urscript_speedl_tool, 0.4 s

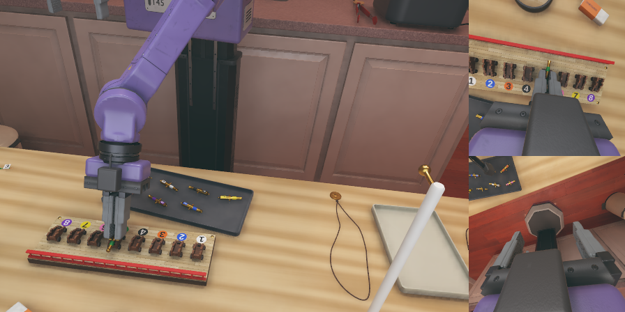R -296 177 720, 0 100 0, -97 0 25, 94. L -179 461 411, -5 88 -47, -99 0 11, 8. Camera 502, 3 58 81, 100 -6 0

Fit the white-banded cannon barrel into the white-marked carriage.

speedl(in_tool([0.000, 0.000, 0.000, 0.00, 0.00, 0.00]), a=5) # right
rq_move(0) # right
speedl(in_tool([0.006, -0.002, -0.019, 0.02, 0.00, -0.04]), a=5) # left
rq_move(199) # left
